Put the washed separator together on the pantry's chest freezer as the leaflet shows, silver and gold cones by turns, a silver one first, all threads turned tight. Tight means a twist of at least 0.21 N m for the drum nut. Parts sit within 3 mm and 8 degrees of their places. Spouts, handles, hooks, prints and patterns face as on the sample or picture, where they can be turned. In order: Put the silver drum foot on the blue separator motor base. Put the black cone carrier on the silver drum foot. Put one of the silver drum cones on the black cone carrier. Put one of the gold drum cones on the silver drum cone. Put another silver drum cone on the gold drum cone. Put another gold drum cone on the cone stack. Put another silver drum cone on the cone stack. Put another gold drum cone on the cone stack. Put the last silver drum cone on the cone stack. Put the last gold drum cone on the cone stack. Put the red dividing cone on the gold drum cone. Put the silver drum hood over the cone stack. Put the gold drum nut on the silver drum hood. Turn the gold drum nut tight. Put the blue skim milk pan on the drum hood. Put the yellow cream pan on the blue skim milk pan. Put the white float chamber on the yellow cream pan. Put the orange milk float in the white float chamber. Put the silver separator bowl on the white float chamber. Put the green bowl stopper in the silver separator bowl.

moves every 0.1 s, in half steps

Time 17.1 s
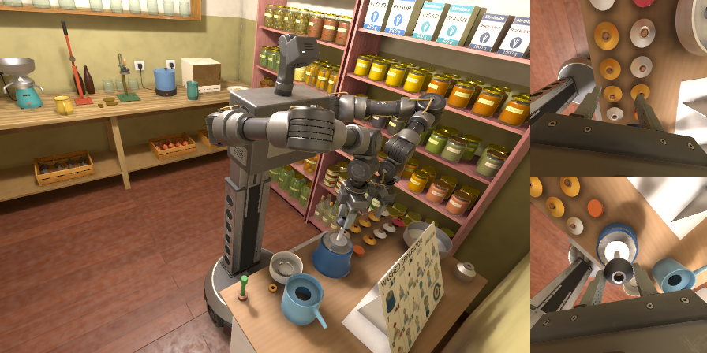C534 R587658425500600500511500401048e537567397 L634682472500600500534500406059e669580510

hold
R499500499
hold
hold
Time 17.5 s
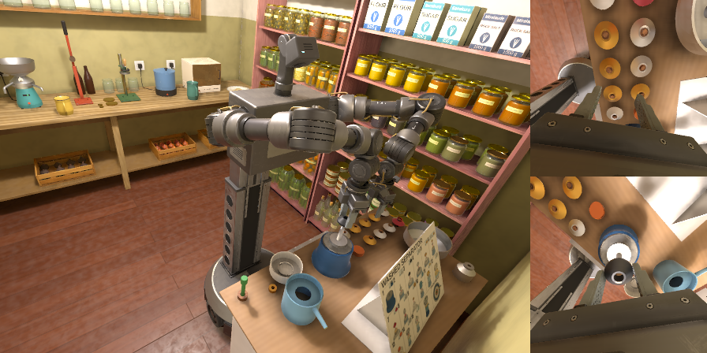C534 R588658425500600500512500401048e537567397 L634682472500600500534500406059e669580510

R500506500
R499514499
R499524499
R499534499
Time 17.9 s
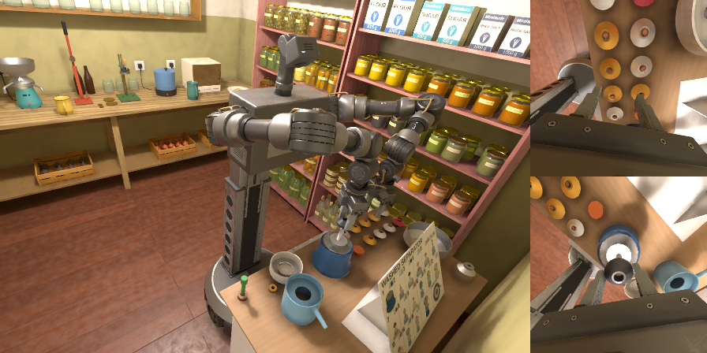C534 R588660425500600500512500401048e538569397 L634682472500600500534500406059e669580510

R500548500
R500556500
R500560500e514534501
R500556500e514536501
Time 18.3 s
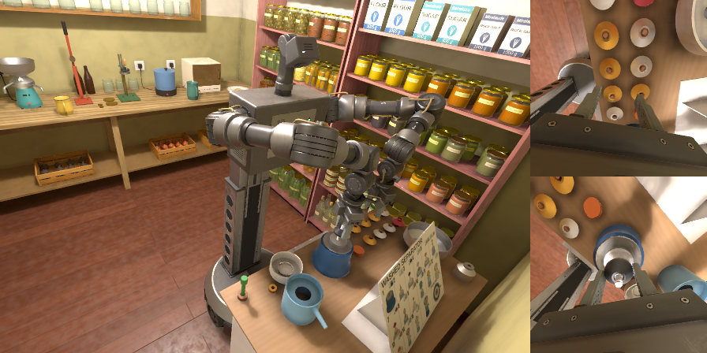C534 R588672425500600500512500401048e540576396 L634682472500600500534500406059e669581510

R500546500e510532499
R499534501
R499516501
R500504500
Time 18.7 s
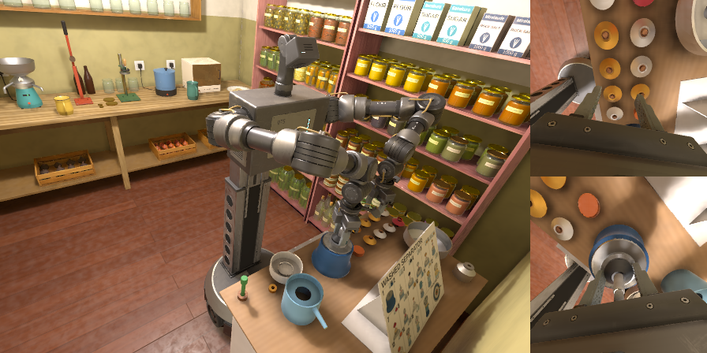C534 R588679425500600500512500401048e542581396 L634682472500600500534500406059e669581510

hold
hold
hold
R500502500500500500510
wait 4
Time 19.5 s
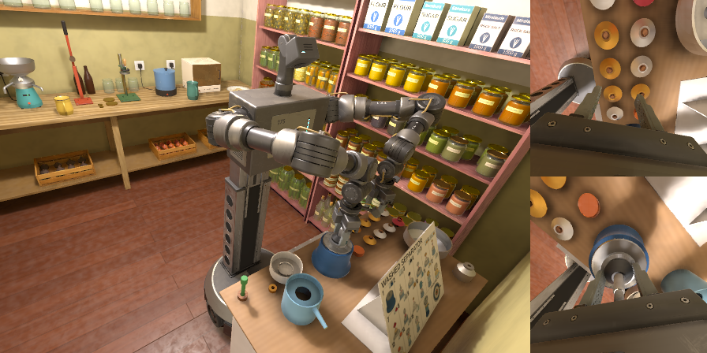C534 R588679425500600500512500401054e542581396 L634682472500600500534500406059e669581510

hold
R499492499
R499476499
R500456500 L489504497
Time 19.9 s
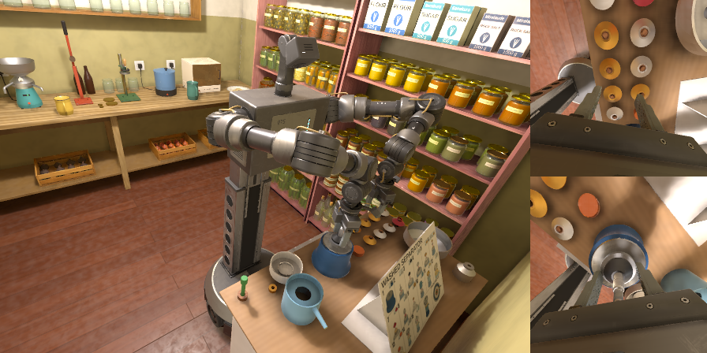C534 R588677425500600500512500401058e541580396 L634682472500600500534500406059e669581510

R500436503 L472514487
R500424500 L450526475
R499422499 L428538463
R486426491500500500477 L414544456
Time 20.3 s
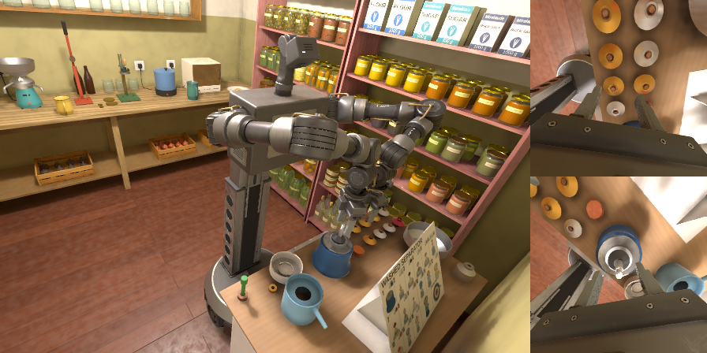C534 R588663425500600500512500401058e538570397 L625687467500600500534500406059e665585498

R464434478 L410546455
R439446466501498499500 L423538462e447532415
R420462454 L442528472
R409476447500498497500 L465516483
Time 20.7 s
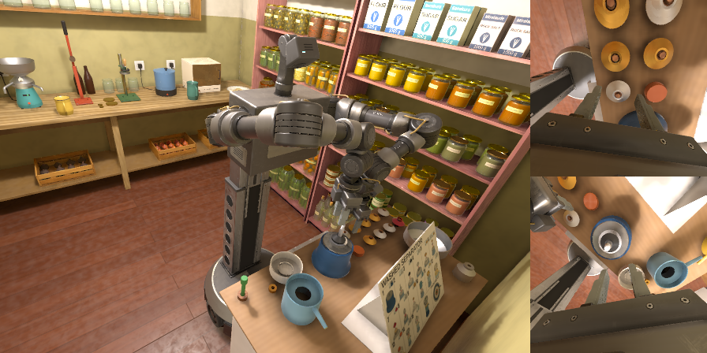C534 R580652420501600500512500401035e525562391 L611695460500600501534501406059e655592481

R408490446500498497500e399488451
R409504447500496497500e399498454 L497500500
R409516447501496499500e400510456
R412528448501498499500
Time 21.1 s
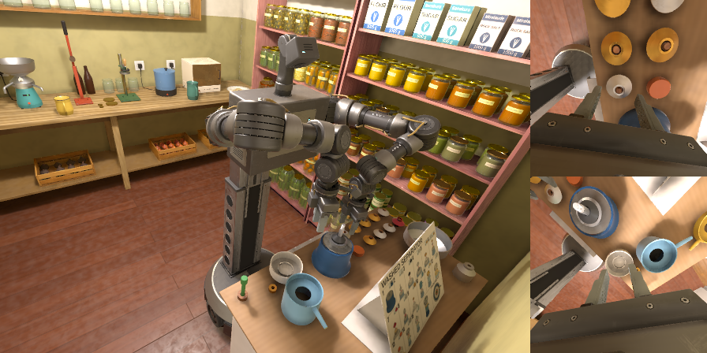C534 R558651408504600500515500401035e504561381 L607696459500600500534500406059e654593479

R415538448502498496500
R419554452500496497500
R426566457500496497500
R437576463500496497500
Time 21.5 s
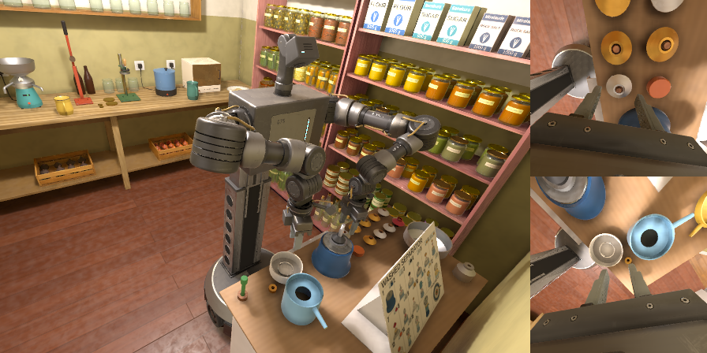C534 R541662398506600501517500401035e485571373 L607696459500600500534500406059e654593479

R446584468500498497500
R457594474500498497500e454566482
R467600479500498497500
R477600486500498497500
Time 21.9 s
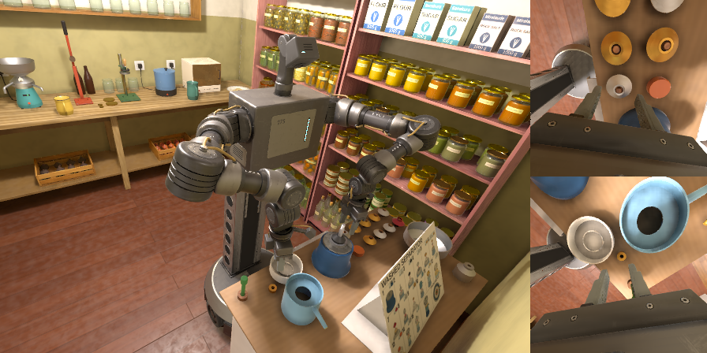C534 R532681392509600502519500402035e475585369 L607696459500600500534500406059e654593479

R485596492500498497500
R490582495
R496560498
R500536500499500499500
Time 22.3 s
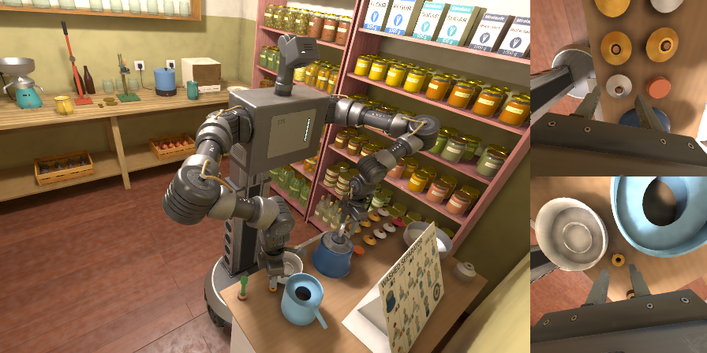C534 R529697390509600502520501402035e474599368 L607696459500600500534500406059e654593479

hold
R500502500
hold
hold
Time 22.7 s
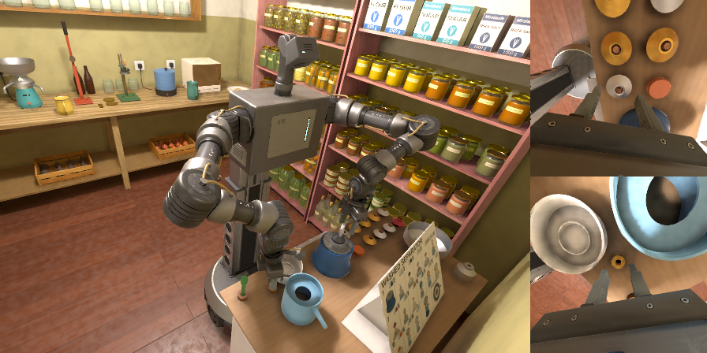C534 R529700390510599502520500402035e474600368 L607696459500600500534500406059e654593479

L500522500
L500544500
L500550500
L501540499
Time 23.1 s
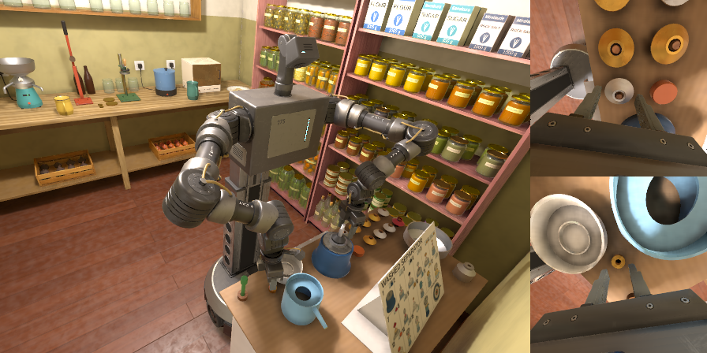C534 R529700390510599502520500402035e474600368 L607703459500600501534501406059e654599478

L500522500499502499500
hold
hold
L500500500500500500497
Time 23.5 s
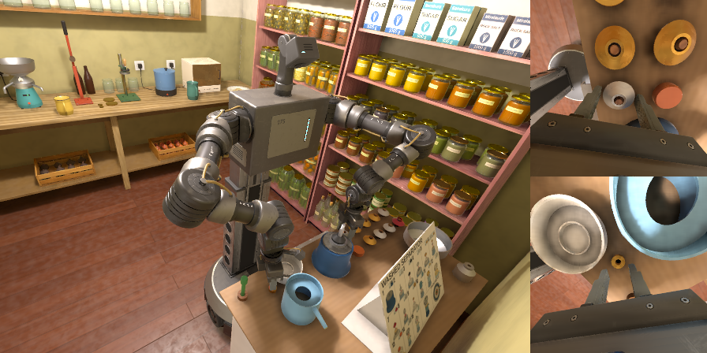C534 R529700390510599502520500402035e474600368 L607706459500600500533500406059e653602478

L500500500500500500496
hold
hold
L500500500500500500497
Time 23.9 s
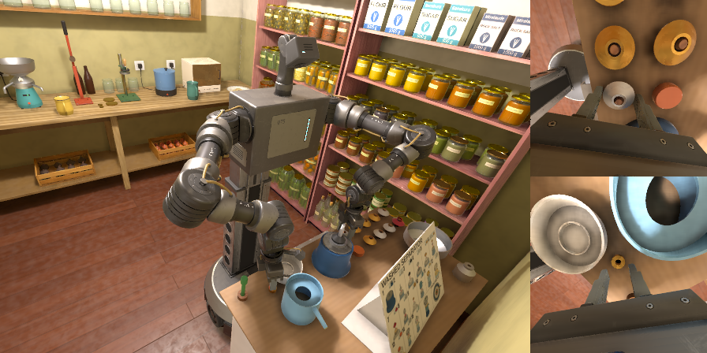C534 R529700390510599502520500402035e474600368 L607706458500600500533500406055e653602478

hold
L500500500500500500497
hold
L500496500
L500474500500500500496
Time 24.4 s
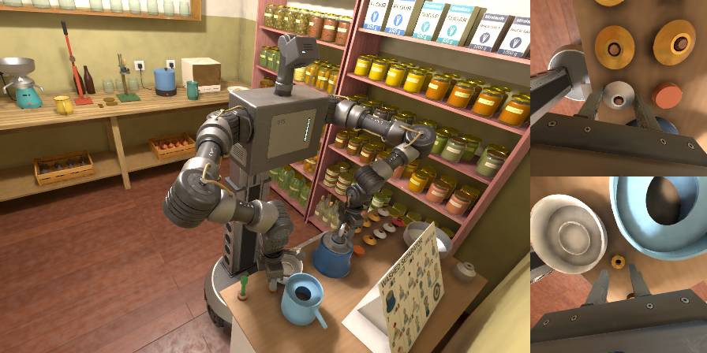C534 R529700390510599502520500402035e474600368 L607705458500600500533500406053e653601478

L499448499500500500508
L493420490e493428498
L485404478e483414494
L478398464e475410490
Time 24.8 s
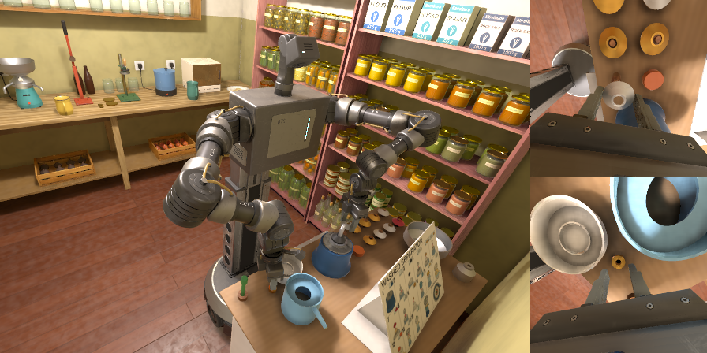C534 R529700391510599502520500402035e474600368 L606688455501600500533499406053e652588478

L472402455e468416489
L469406448
L466410442
L463416436
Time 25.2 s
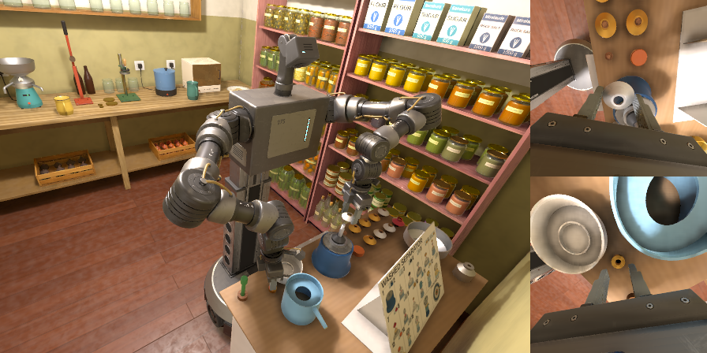C534 R529700390510599502520500402035e474600368 L599669444501600500533500406053e644572475

L461424433
L458440427
L457460426
L463486439e449492468
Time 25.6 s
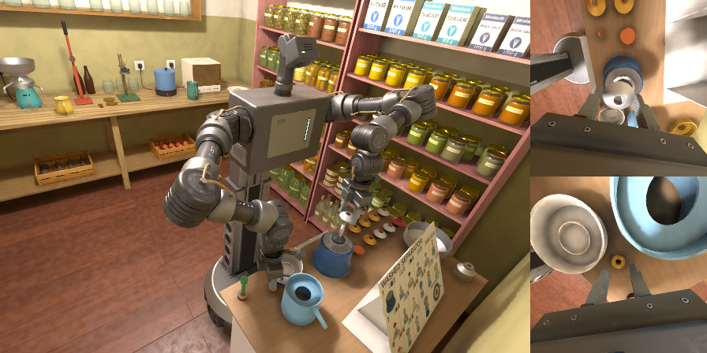C534 R529700390510599502520500402035e474600368 L590657429500600500533500406053e633565469

L476508459e466504474
L490510480e485506487
L497504494
hold
